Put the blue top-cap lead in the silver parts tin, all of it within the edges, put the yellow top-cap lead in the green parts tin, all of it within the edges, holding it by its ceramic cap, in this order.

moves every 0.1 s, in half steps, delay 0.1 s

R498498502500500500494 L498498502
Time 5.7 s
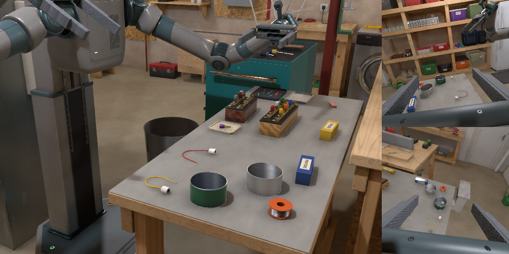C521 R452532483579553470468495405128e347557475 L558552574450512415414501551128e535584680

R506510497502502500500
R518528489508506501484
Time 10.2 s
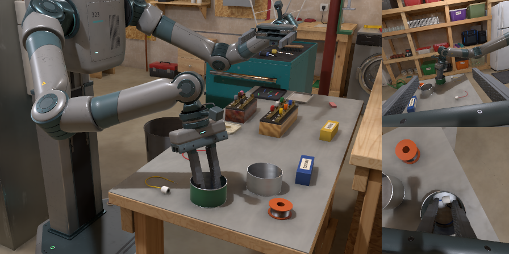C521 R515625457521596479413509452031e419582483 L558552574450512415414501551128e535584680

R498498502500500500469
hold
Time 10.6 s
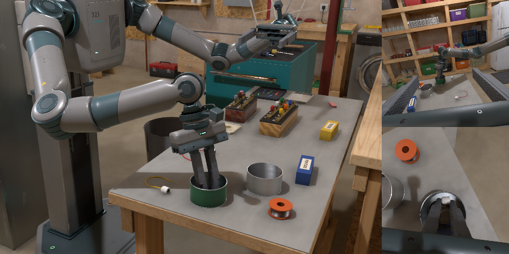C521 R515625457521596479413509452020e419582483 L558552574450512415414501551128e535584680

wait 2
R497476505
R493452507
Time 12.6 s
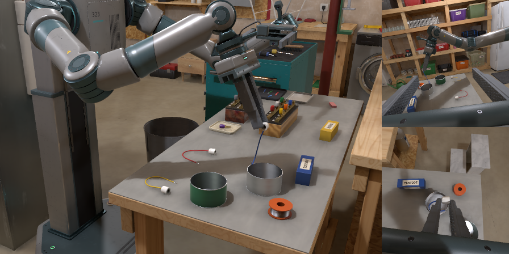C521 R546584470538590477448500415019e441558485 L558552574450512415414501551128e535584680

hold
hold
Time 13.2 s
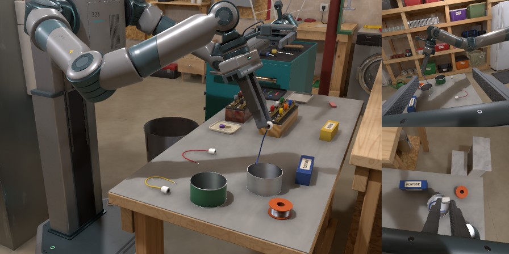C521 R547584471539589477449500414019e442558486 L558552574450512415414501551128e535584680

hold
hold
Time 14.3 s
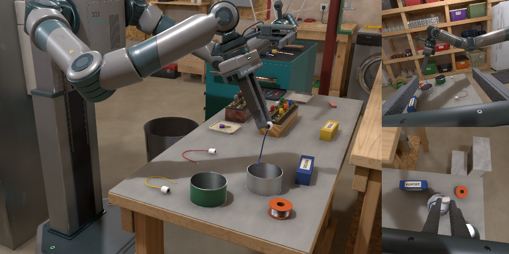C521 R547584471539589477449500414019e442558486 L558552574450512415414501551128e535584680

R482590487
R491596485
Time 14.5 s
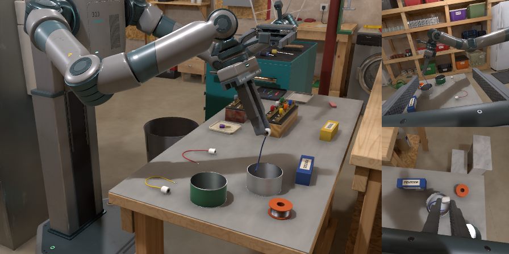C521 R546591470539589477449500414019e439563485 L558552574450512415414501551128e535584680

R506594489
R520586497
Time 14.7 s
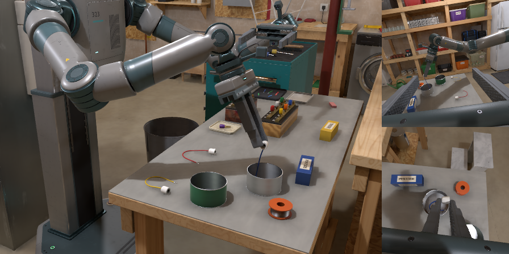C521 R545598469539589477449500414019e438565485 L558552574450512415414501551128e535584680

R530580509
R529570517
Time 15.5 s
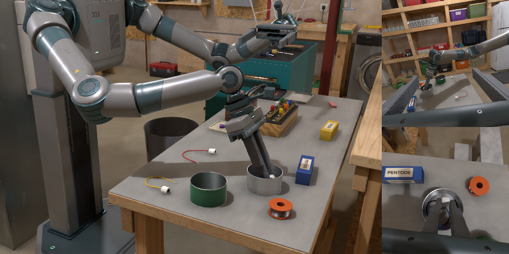C521 R552621472539589477449500414019e441575491 L558552574450512415414501551128e535584680

R503516504
R500508502
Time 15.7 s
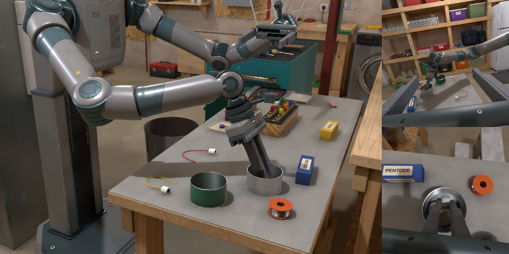C521 R553624473539589477449500414019e442576492 L558552574450512415414501551128e535584680

hold
hold
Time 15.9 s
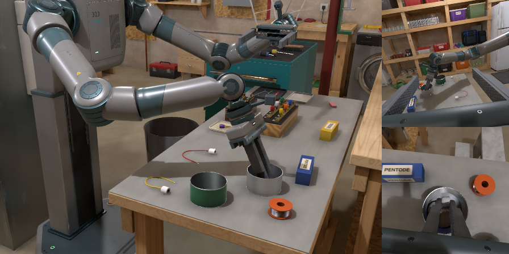C521 R553625473539589477449500414019e442576493 L558552574450512415414501551128e535584680

hold
R498498500500500500510
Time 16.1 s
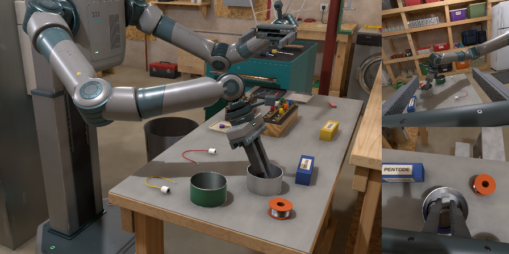C521 R553625473539589477449500414019e442576493 L558552574450512415414501551128e535584680

R498498500500500500507
hold
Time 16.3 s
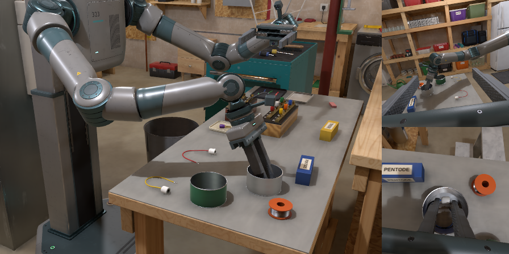C521 R553625473539589477449500414029e442576493 L558552574450512415414501551128e535584680

hold
hold
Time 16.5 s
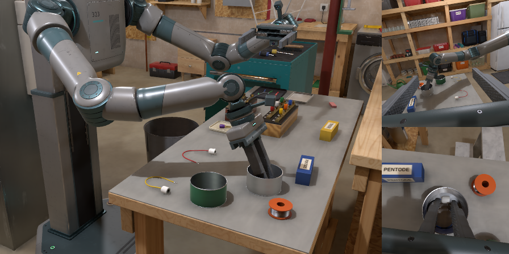C521 R553625473539589477449500414026e442576493 L558552574450512415414501551128e535584680

hold
hold
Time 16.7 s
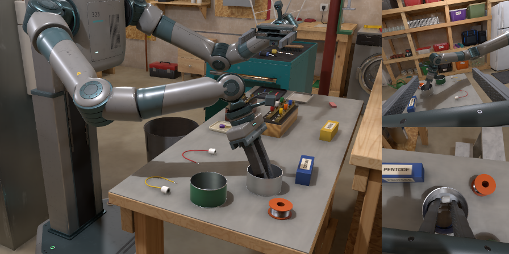C521 R553625473539589477449500414026e442576493 L558552574450512415414501551128e535584680

R492474503
R487452508e501490496
R480422512
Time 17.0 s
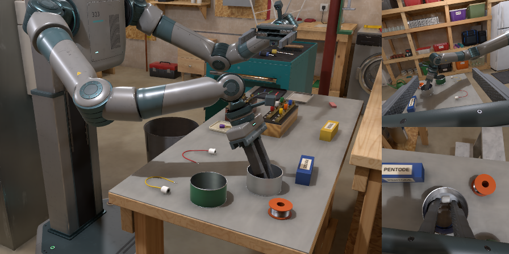C521 R553625473539589477449500414026e442576493 L558552574450512415414501551128e535584680

R470408513
R445412511500502498500
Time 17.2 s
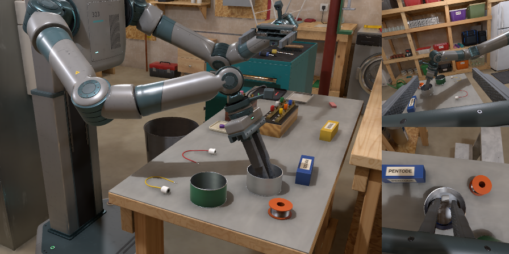C521 R551618474539589477449500414026e440574490 L558552574449512415414501551128e535584680

R418430508497502496500
R389458505497504494500
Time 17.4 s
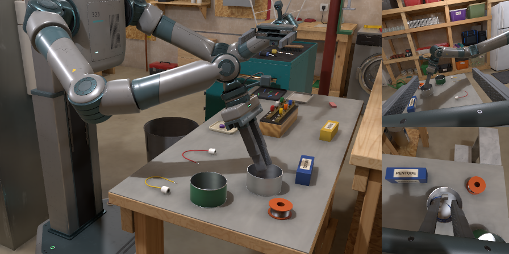C521 R547610475540589476449500414026e436573487 L558552574449512415414501551128e535584680

R372482502497504494503
R362498497497504492500
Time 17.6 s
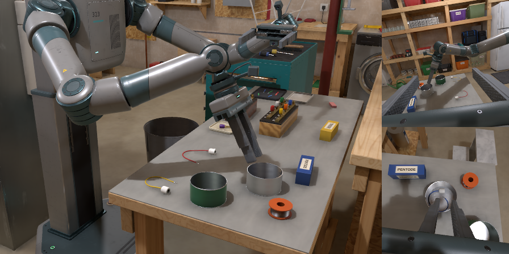C521 R538607475541587475448500415026e427574483 L558552574449512415414501551128e535584680

R361508495495504493500
R359514494495504493500
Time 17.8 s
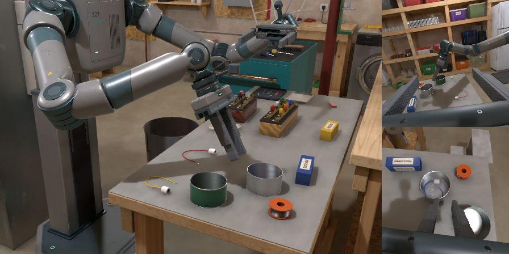C521 R530607475543587474447500415029e421575481 L558552574449512415414501551128e535584680

R361518493495506493500
R363522491495506493500
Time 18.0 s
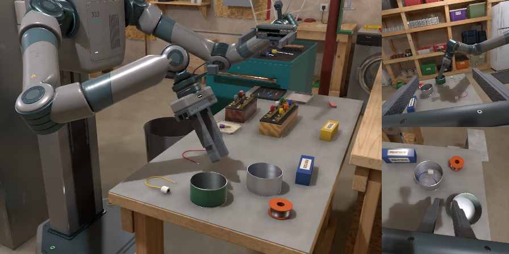C521 R519608474544585471446500416029e409576477 L558552574449512415414501551128e535584680

R362526489495506493500
R368528488494506491503
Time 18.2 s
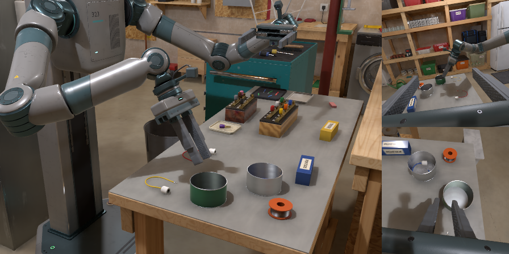C521 R508609473546583469444500417029e397577475 L558552574450512415414501551128e535584680

R376530487495504493500
R401524491497504492500
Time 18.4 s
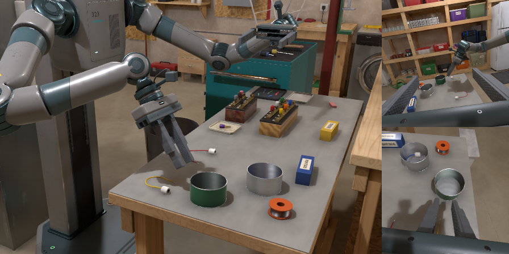C521 R497612472548582467443500418033e384575474 L558552574449512415414501551128e535584680

R426518492497502494500
R457510497
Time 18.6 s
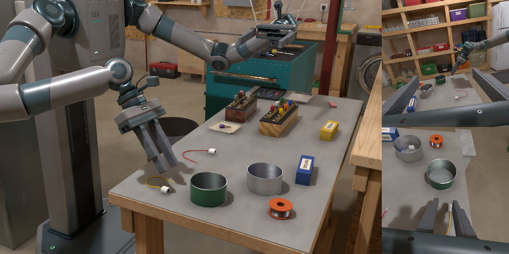C521 R486614471549580465442500419032e370571473 L558551574450512415414501551128e535584680

hold
hold
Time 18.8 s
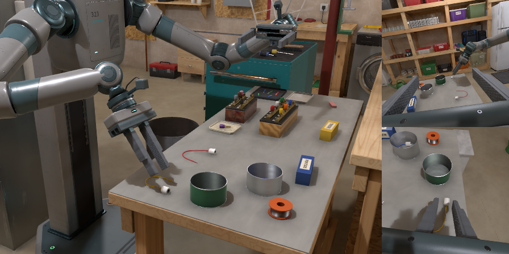C521 R483615470550579465442501419032e367570473 L558552574450512415414501551128e535584680

hold
hold
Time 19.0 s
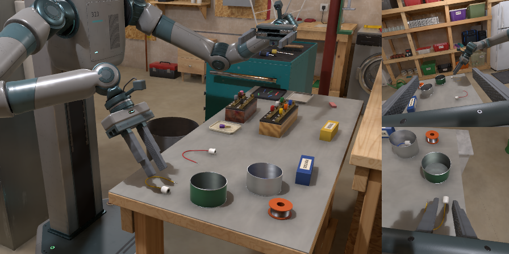C521 R483616470550579465442501419032e367570473 L558552574450512415414501551128e535584680

hold
R507514495
R516530487498498500500
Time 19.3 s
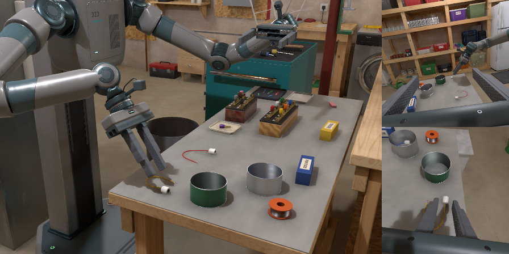C521 R482616470550579465442501419032e367570473 L558552574450512415414501551128e535584680

R525544480
R527548479498496502500
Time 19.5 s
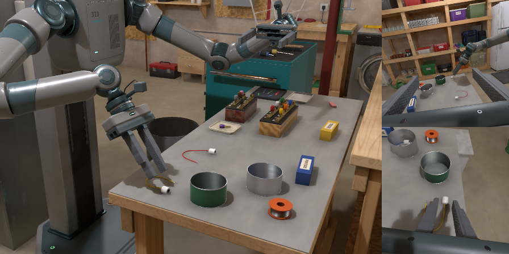C521 R484618469550579464442500419032e368572474 L558552574450512415414501551128e535584680

R523540482
R518528487
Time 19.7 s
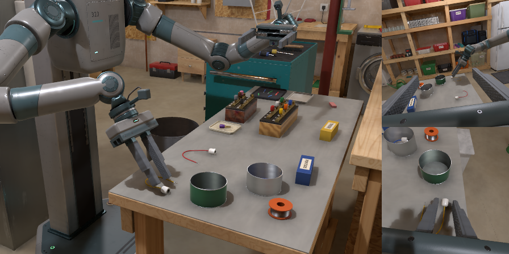C521 R486623467550579465443500418032e370575474 L558552574450512415414501551128e535584680

hold
hold
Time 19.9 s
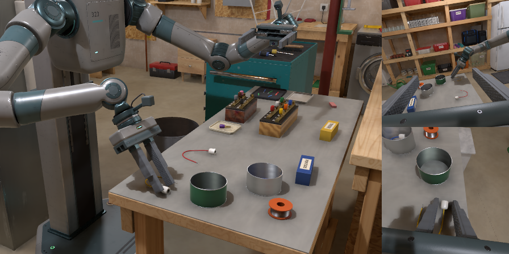C521 R488625466550579465443499418032e371576475 L558552574450512415414501551128e535584680

R500500502
R498498502500500500468
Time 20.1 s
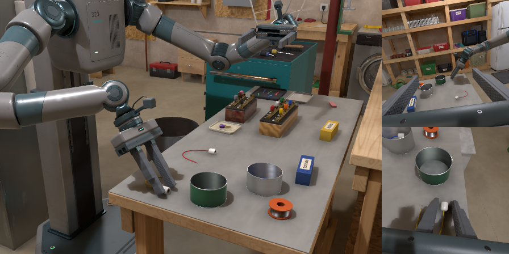C521 R488625465550579465443499418032e371576475 L558552574450512415414501551128e535584680

hold
R498498502
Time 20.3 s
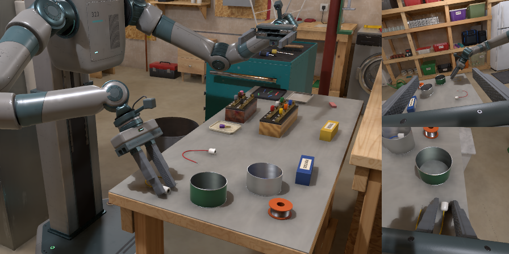C521 R488626465550579465443499418017e371576475 L558552574450512415414501551128e535584680

hold
hold
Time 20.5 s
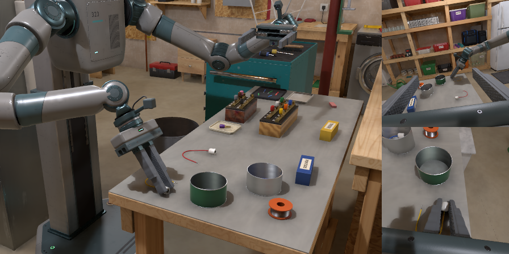C521 R488626465550579465443499418017e371576475 L558552574450512415414501551128e535584680

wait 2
R504476499
R508452497
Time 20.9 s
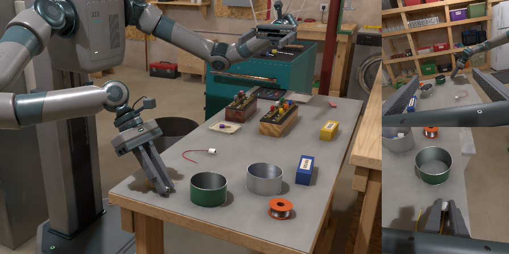C521 R488625465550579465443499418017e371576475 L558552574450512415414501551128e535584680

R515418491500502498500
R518394489
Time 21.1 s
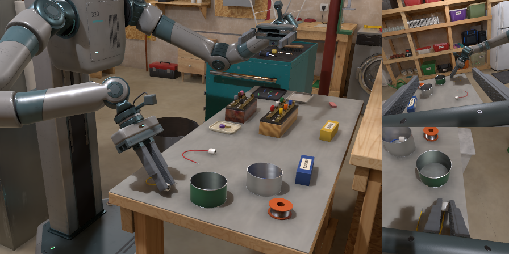C521 R489620465550579465443499418017e372574474 L558552574450512415414501551128e535584680

R522378486500504498500
R522370486500504500500
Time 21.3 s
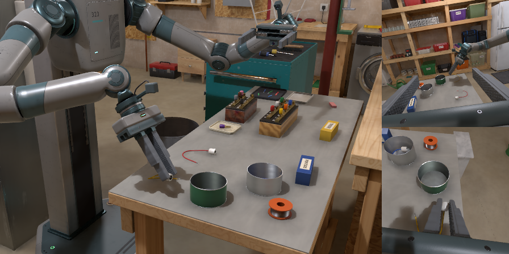C521 R491611463550579464442500418017e375572473 L558552574450512415414501551128e535584680

R524366486500504500500
R526366485500504500500
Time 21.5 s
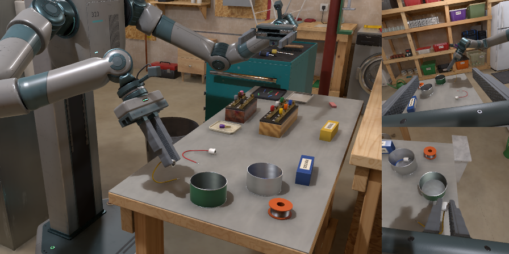C521 R493600462550579464441500419017e379569472 L558552574450512415414501551128e535584680

R533370480500504498500
R544378472500504498500
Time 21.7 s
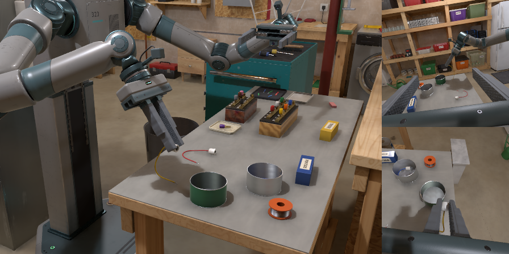C521 R495592461549579464441500419017e381568471 L558552574450512415414501551128e535584680

R564404459498506498500
R584432447498508498500
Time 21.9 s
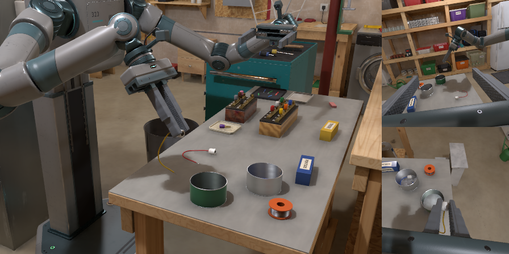C521 R499582458549579463440500420017e387565470 L558552574450512415414501551128e535584680

R595462439498510498500
R597480439497510496500
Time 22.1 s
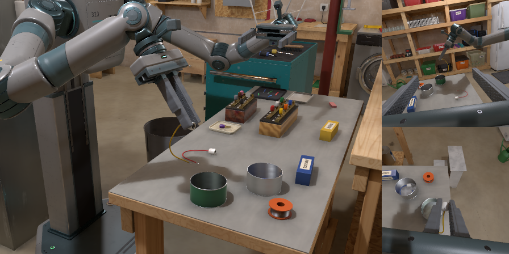C521 R506577454548579462438500421017e396563470 L558552574450512414414501551128e535584680

R580492448497508496500
R560496461497506496500
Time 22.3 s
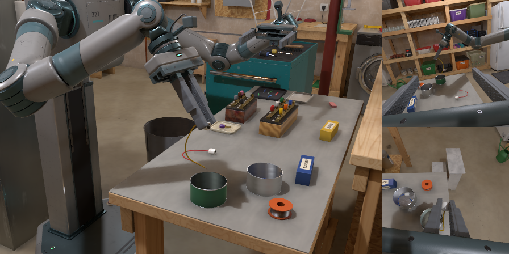C521 R514576449548579461436500423017e404563471 L558552574450512415414501551128e535584680

R534496476
R516498489
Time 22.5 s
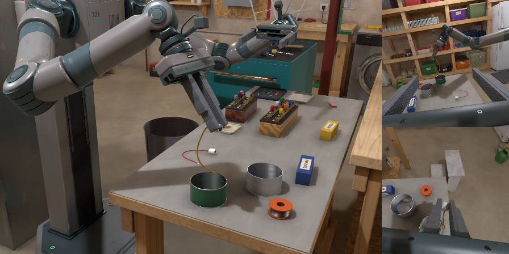C521 R519576445548578460435501424017e411562473 L558552574450512415414501551128e535584680

hold
hold
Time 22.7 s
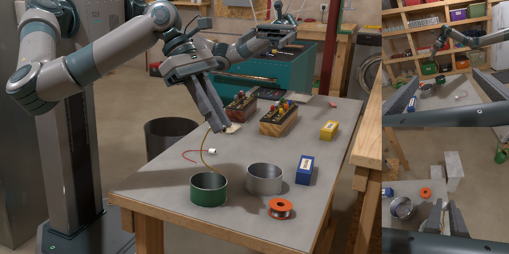C521 R520576444548578459435501424017e412562473 L558552574450512415414501551128e535584680

hold
hold
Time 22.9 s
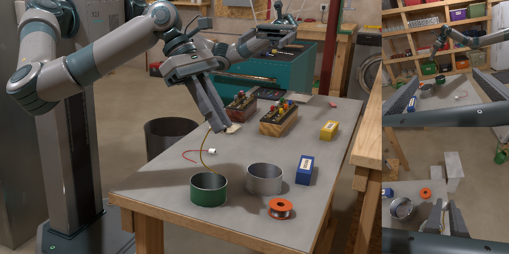C521 R520576444548578459435501424017e412562473 L558552574450512414414501551128e535584680

hold
hold
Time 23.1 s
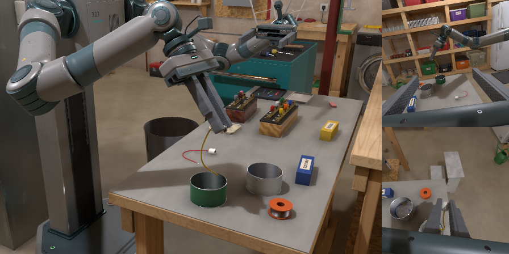C521 R520576444548578459435501424017e412562473 L558552574450512415414501551128e535584680

hold
hold
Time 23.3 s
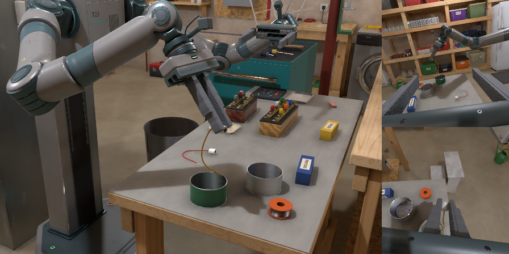C521 R520576444548578459435501424017e412562473 L558552574450512415414501551128e535584680

hold
hold
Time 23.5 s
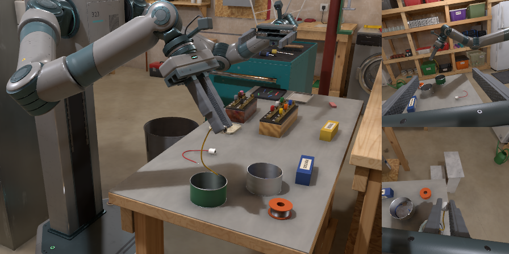C521 R520576444548578459435501424017e412562473 L558552574450512415414501551128e535584680

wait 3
R504524511
R510552521498500500500
